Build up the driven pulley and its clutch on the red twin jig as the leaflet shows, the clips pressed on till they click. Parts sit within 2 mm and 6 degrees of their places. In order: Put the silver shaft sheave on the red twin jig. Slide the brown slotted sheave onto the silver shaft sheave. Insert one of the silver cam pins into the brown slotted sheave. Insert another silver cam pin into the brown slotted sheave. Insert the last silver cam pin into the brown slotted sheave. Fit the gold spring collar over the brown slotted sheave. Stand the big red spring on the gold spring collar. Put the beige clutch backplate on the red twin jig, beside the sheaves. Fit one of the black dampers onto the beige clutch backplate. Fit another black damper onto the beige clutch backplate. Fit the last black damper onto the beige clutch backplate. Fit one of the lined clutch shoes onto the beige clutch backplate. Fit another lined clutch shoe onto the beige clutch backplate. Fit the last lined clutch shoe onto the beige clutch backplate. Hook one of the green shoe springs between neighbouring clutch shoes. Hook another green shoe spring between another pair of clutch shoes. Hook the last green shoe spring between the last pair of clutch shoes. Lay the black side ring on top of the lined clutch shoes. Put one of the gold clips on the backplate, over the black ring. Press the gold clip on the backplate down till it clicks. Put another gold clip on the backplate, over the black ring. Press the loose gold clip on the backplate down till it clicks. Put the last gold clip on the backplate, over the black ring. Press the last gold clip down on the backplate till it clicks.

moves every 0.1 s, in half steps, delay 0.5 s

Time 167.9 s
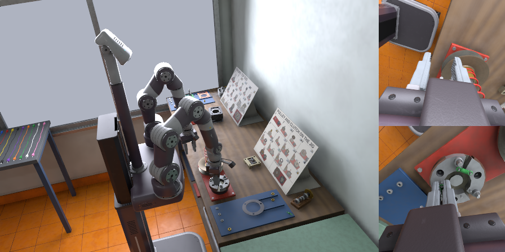C532 R504775554500600500519500598008e484653538 L470764612500600499593500537040e453639608

R499510498
R498508499500502500500
hold
hold
hold
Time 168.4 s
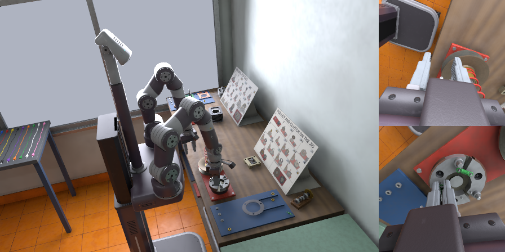C532 R504777554500600500519500598008e485655539 L470764612500600499593500537040e452639608

R500500500500500500510
R500500500500500500508
hold
hold
R499494498
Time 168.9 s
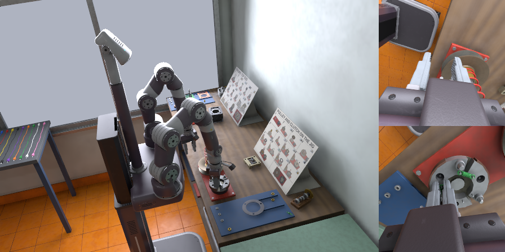C532 R504779554500600500520500598009e486656540 L470764612500600499593500537040e453639608

R501470498500502500500
R505448495500508500500
R519444485500528500500
R538452477500550500503
R547472474499562502500
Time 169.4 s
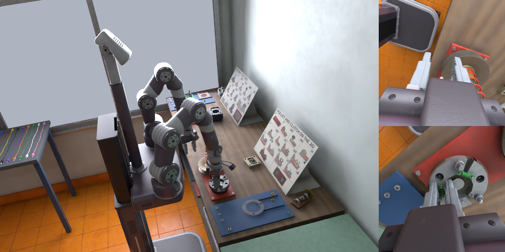C532 R504778554500600500520500598016e485656539 L470764612500600499593500537040e453639608

R550490470498564501500
R548500470498564501500
R548502470498566501500
R548502470498566499500
R548502470498564499500
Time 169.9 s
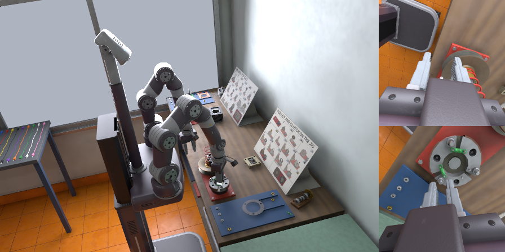C532 R511766550499600501550500587019e483649532 L470764612500600499593500537040e453639608

R547502472500564500500
R547502472500566500500
R548502470500566500500
R548502470500564500500
R547500472498564499500
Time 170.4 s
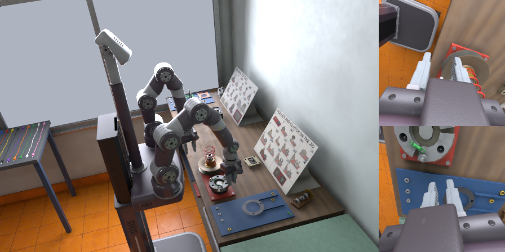C532 R524767543498600500590502543019e491651528 L470764612500600499593500537040e452639608

R547500472498564499500
R547502472500564500500
R547502472501564498500
R547500472501564498500
R547502472500564500500
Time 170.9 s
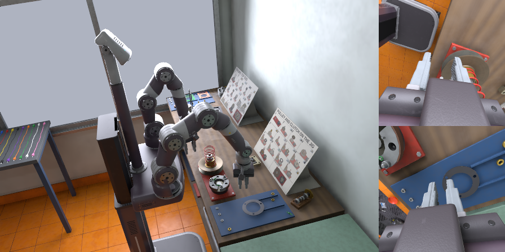C532 R538768535497600502598503483019e499655523 L470764612500600499593500537040e452639608

R549502472500564500500
R549502472501564498500
R547500472501564498500
R547500474501564498500
R547500472501564498500
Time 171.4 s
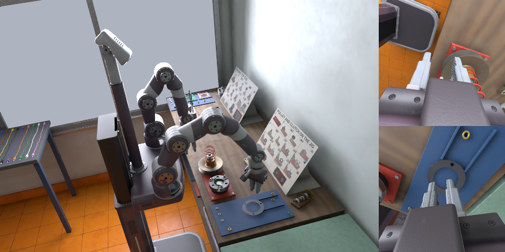C532 R553769527499600504566504425019e506660519 L470764612500600499593500537040e452639608

R547502472501564498500
R549500472501564498500
R547500472501564498500
R548502470499564496500
R547504472499564496500
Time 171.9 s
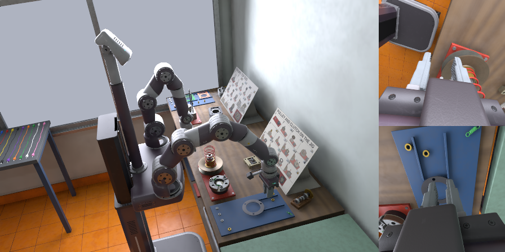C532 R565769520501600505518504402019e512667514 L470764612500600499593500537040e452639608

R547510472501564498500
R545522471501560498500
R535540479499544498500
R520550489499528498500
R507534496
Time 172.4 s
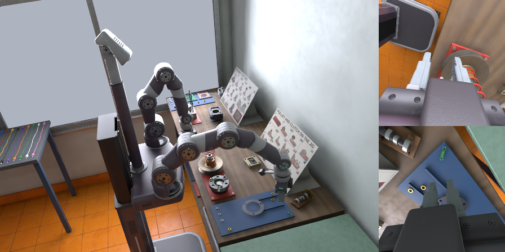C532 R579770513505600503458505409019e518675510 L470764612500600500593500537040e452639608

R500510500501504498500
hold
hold
hold
hold
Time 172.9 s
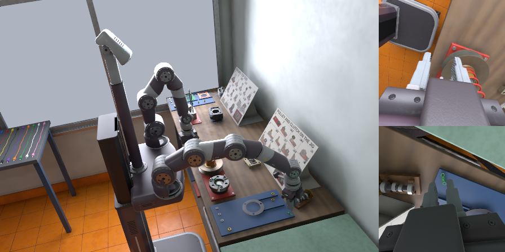C532 R587780508506600502429505430019e524687508 L470764612500600500593500537040e452639608

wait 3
R498524501
R495548503498498499500
R496550501
R498536501
R498518501
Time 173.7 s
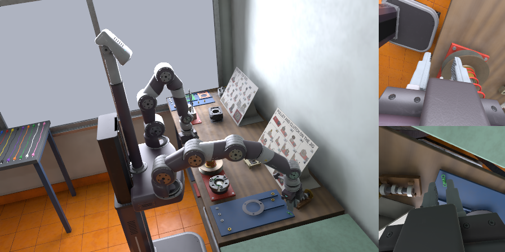C532 R587779508506600502429506430019e524687508 L470764612500600500593500537040e452639608

hold
hold
R498498499
R498498499501500498481
hold
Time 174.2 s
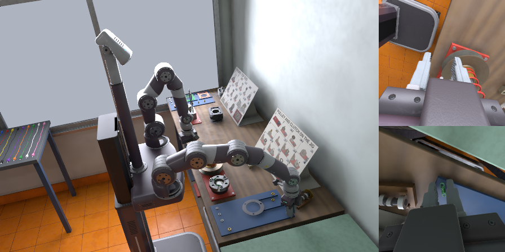C532 R587790508506600501429505429019e525694509 L470764612500600500593500537040e452639608

hold
hold
R498494501
R495468503500502500500
R487442511
R458438530499506502500
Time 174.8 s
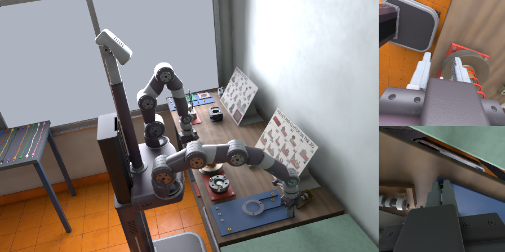C532 R587790508507600501429506429008e525694509 L470764612500600500593500537040e452639608

R432452551499512502500
R416470564499516502500
R408482568501516502500
R408488568501516502500
R408488568501516502500
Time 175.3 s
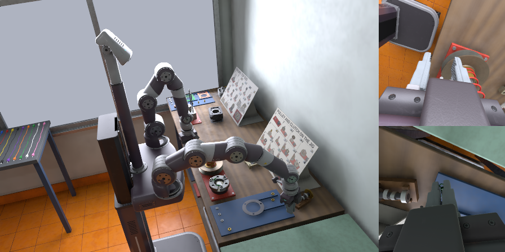C532 R585782510508600501428506430008e522684510 L470764611500600500593500538040e452639608

R408488568500516500500
R408490570500516500500
R408490570501516502500
R408490568501516502500
R408490568501516502500
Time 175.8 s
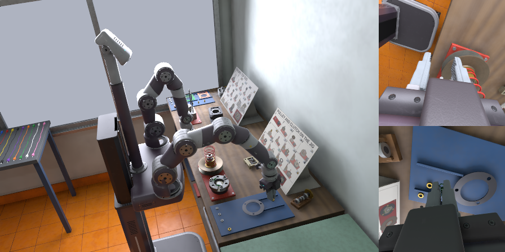C532 R562776527508600500419506441008e510667521 L470764612500600500593500538040e453639608

R408490568501516502500
R406490567501516502500
R411492564502516501500
R430504551502512501500
R450514536501508502500
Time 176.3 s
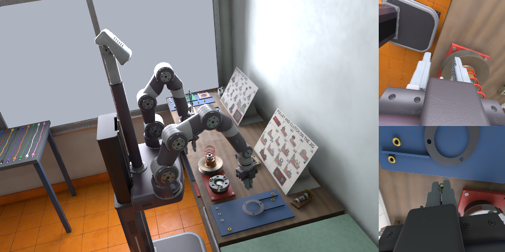C532 R538774545508600498412506454008e497658532 L470764612500600500593500537040e453639608

R472512517
R490504506
hold
R498500499
R498500499500502500500
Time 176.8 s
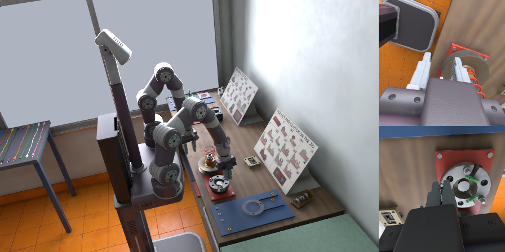C532 R516774561507600497406506466008e486656541 L470764612500600499593500537040e453639608

R498504499500504500500
R498508499500504500500
R498510499
R498512499
R499510498
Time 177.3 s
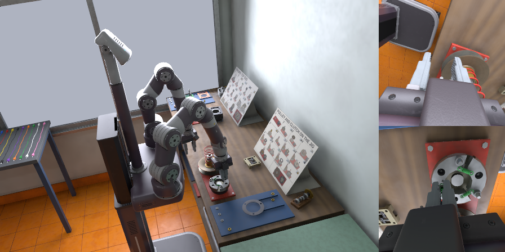C532 R514774562507600498406506467008e486656542 L470764612500600499593500537040e453639608

R501508498501498498500
hold
hold
hold
hold
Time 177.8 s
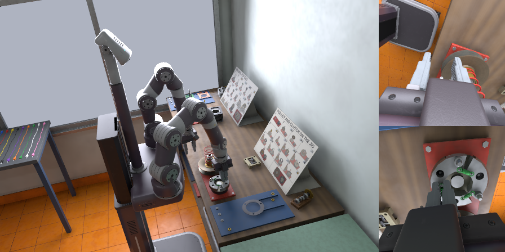C532 R514777562506600497405505469008e487658543 L470764612500600499593500537040e453639608

R499500498
hold
hold
R499500498500500500510
R499500498500500500508
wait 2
R501494498
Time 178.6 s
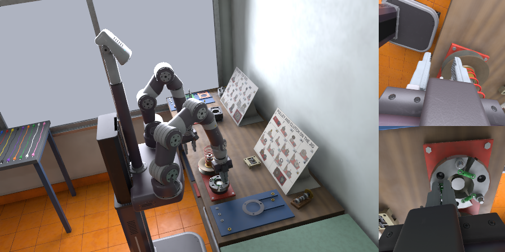C532 R514778562507600498405506468008e487659543 L470764612500600499593500537040e453639608

R502470494
R507450483500500500515
R519460453500498500500
R532486424499496502500
R541506412498496501500
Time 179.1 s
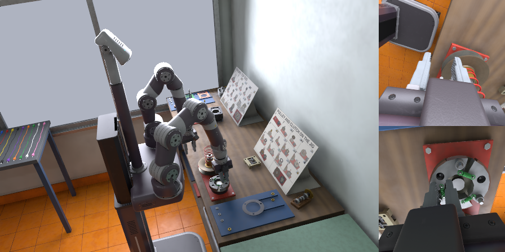C532 R515778562507600498405506468016e487658543 L470764612500600499593500537040e453639608

R542516408498496499500
R540520407498496499500
R540520409496496499500
R541520412
R537518419498498499500
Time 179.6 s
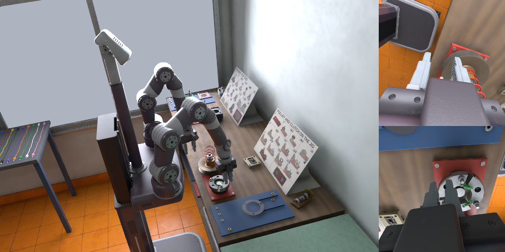C532 R521771548506600498406505466016e489653533 L470764612500600499593500537040e452639608

R526514437498498499500
R518508459
R508502479
R502500494
hold
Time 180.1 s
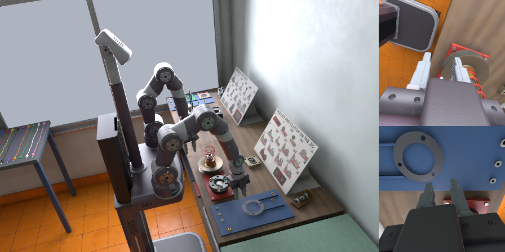C532 R533777523506600498407505463031e499658520 L470764612500600499593500537040e452639608

R498498499498498499500
R498498499
hold
hold
hold
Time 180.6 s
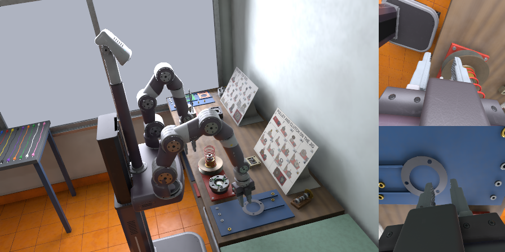C532 R535778519507600497407505463031e501659517 L470764612500600499593500538040e453639608

R498516499
R501534498501500498500
R501546498
R498546499501502498500
R498538499
R500524500
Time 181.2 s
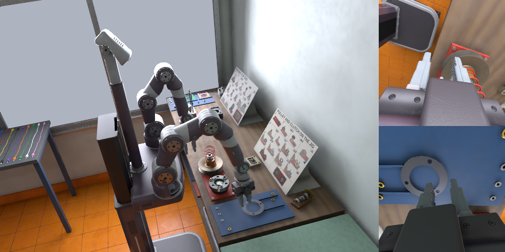C532 R535779519507600496408505462031e501660517 L470764612500600499593500537040e453639608

hold
hold
R498502499500500500470
hold
hold
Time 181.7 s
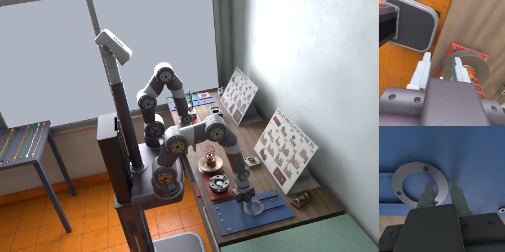C532 R536790519507600496407505463031e507669518 L470764612500600499593500537040e452639608

hold
R499488502
R497464503
R486442513501496498500
R467432530501490502500
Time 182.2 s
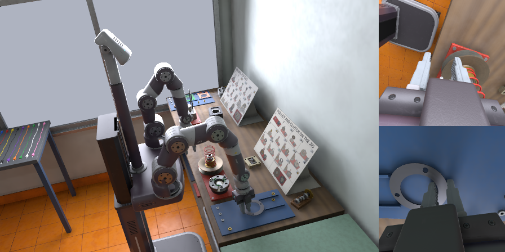C532 R535791519507600496407505463020e507669518 L470764612500600499593500537040e453639608

R449438548501486504500
R440454560503484505500
R434464565503482505500
R432468566503480505500
R430468565502480507500
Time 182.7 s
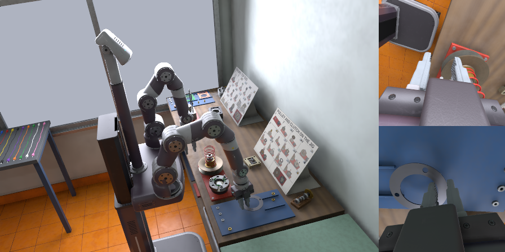C532 R532780522508600497409506460020e500660519 L470764612500600500593500538040e452639608

R430468565502480507500
R432472566502482507500
R432482566502482507500
R441504554503484505500
R464530533503490503500
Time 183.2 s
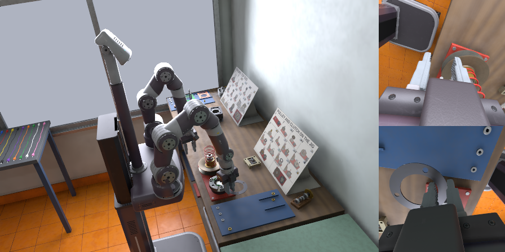C532 R515770539505600499417503445020e486650527 L470764612500600500593500538040e453639608

R484536514503496503500
R495518505
hold
R496498499
hold
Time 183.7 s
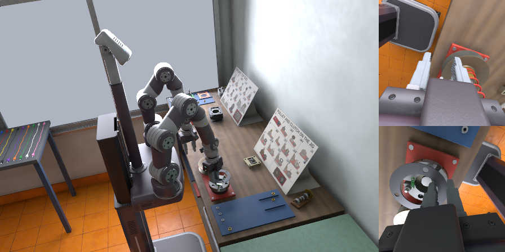C532 R500769553501600500425500434020e478648535 L470764612500600499593500537040e453639608

R498502499500498500500
R501506498500496500500
R501508498
R501512498
R500514500e513510512
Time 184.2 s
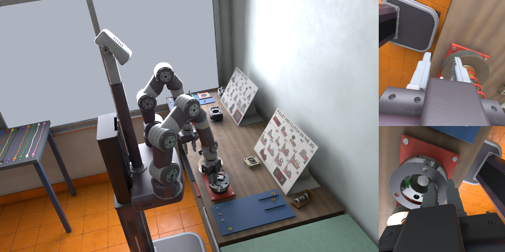C532 R499772554500600501426501433020e480650537 L470764612500600499593500537040e453639608

R498512499e511510511
R498508499e506508508
Re501506502
hold
hold
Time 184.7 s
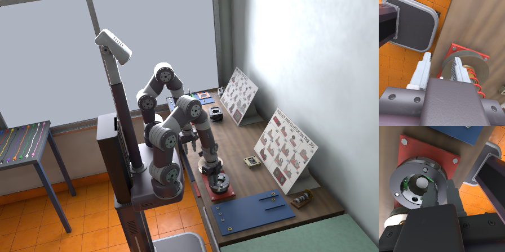C532 R499775554500600500427500432020e482652539 L470764612500600499593500537040e453639608

R499500498500500500510
R499494498500500500508
R500470494499498502500
R503448482500496500500
R510458449500488500500
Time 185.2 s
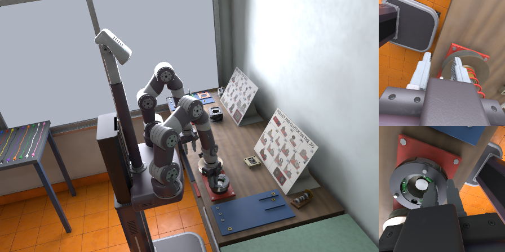C532 R499776554500600501427501432020e483653539 L470764612500600499593500537040e453639608

R517484416498478499500
R522506398498474499500
R521518394498474501497
R521524394498476501500
R521524394498476499500
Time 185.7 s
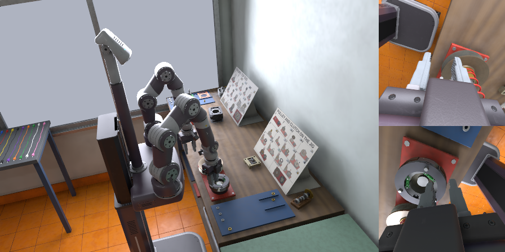C532 R501768546500600501432501427028e479647533 L470764612500600499593500537040e453639608

R521524394499474498500
R521524394496474499500
R521524396496474499500
R519522402496476499500
R515516425498482499500
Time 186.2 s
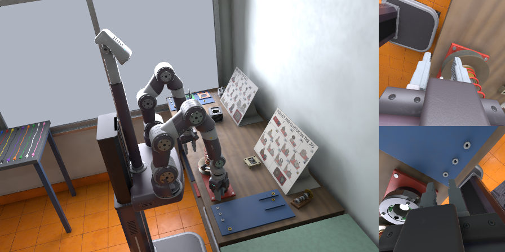C532 R507773521499600501449501414025e488649517 L470764612500600499593500538040e453639608

R510508451498488499500
R505502474
hold
hold
hold
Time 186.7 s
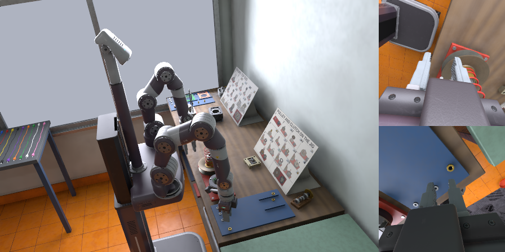C532 R513779496499600501468501405025e495655500 L470764611500600499593500538040e453639608

hold
hold
R498498501
hold
hold
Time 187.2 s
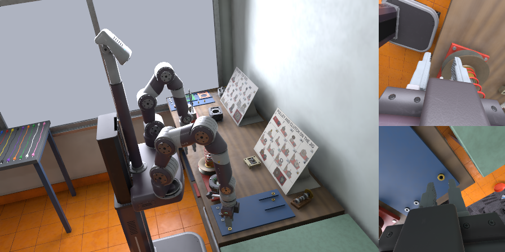C532 R514780493500600500471500404025e496656498 L470764612500600500593500537040e453639608

hold
R502526501
R506552500
R506552500
R502538501
R500520500
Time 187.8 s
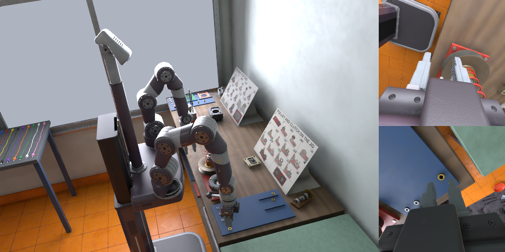C532 R513780493500600500471500404025e495656498 L470764612500600500593500537040e453639608

hold
hold
hold
R498498499501500498475
hold
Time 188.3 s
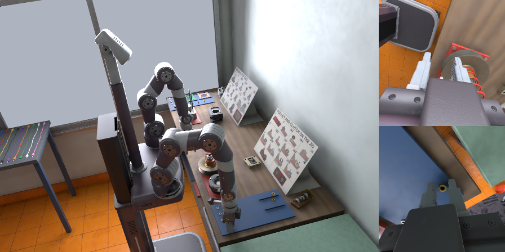C532 R515791493499600500471500404025e503665496 L470764611500600500593500537040e453639608

R498498501500500500500
hold
R499494502
R499470504500498500500
R499446512500496500500
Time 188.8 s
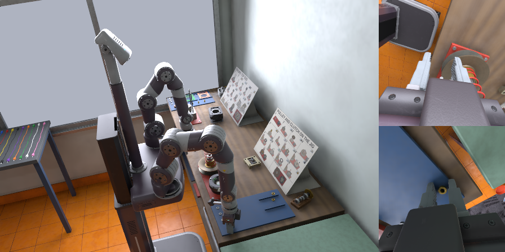C532 R515791493500600500471500404014e503665496 L470764612500600500593500537040e453639608

R495438540500486500500
R495444571500474500500
R493460592500468500500
R492474602502466501500
R494480604502464501500
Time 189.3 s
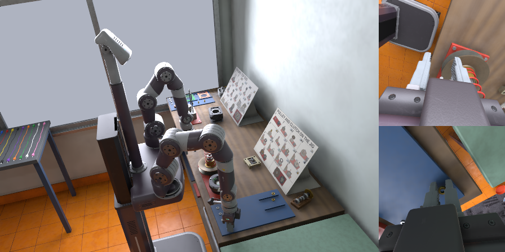C532 R515785494500600500472500404015e499660498 L470764611500600500593500538040e453639608

R492480604501464502500
R491478606502464501500
R491478606504464501500
R490480601504464501500
R493482593504466501500
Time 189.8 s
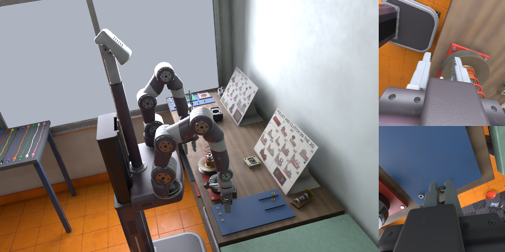C532 R513775515501600499497499400015e492651516 L470764612500600500593500538040e453639608

R495486571502476501500
R497492547502484501500
R498496522
hold
hold
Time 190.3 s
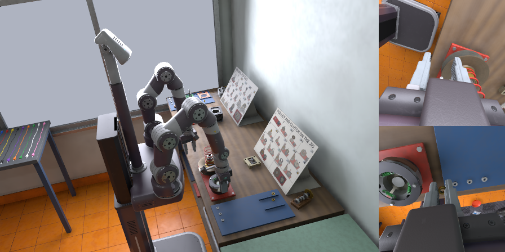C532 R511770544501600499532499405015e486649531 L470764612500600500593500537040e453639608

hold
R498508499
R498516501
R498520499
R498520499
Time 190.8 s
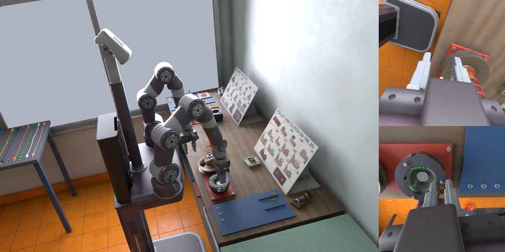C532 R510769550501600500539500408015e485649534 L470764612500600499593500537040e453639608

R500516500
R500512500
R498512499
R498510499
R498506499
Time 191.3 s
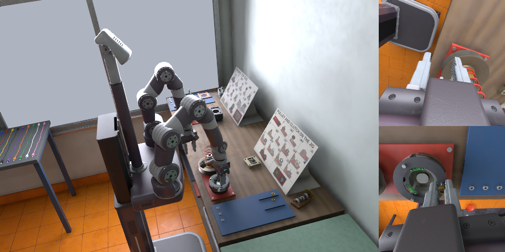C532 R510773551501600500539500408015e487652536 L470764612500600499593500537040e453639608

hold
hold
R498502499499500502510
R498502499499500502508
hold
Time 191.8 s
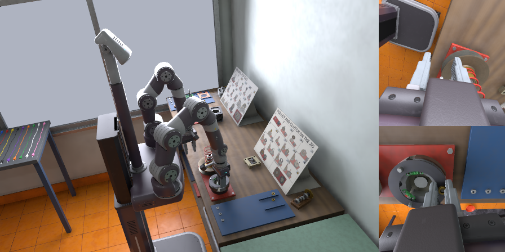C532 R510776551501600500539499408015e489654537 L470764612500600499593500537040e453639608

hold
R499494498
R496484499
R496478499502500501500
R496482499
R498490499
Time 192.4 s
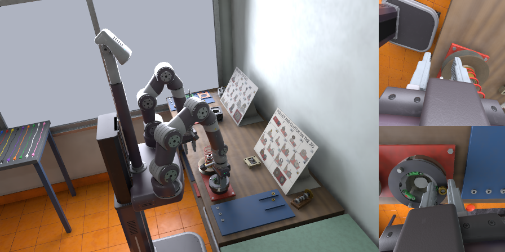C532 R510776551500600500539500408023e489654537 L470764612500600499593500537040e453639608

hold
hold
R499500498500500500477
hold
R498498499
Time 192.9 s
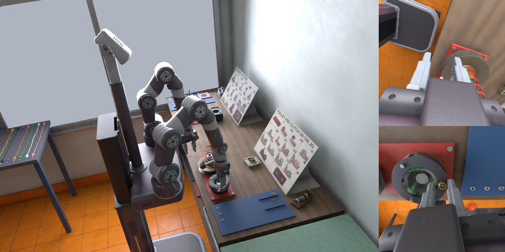C532 R510772551500600500539501408023e487651535 L470764612500600499593500537040e453639608

hold
R500500500
R500504500
R498510499
R498512499
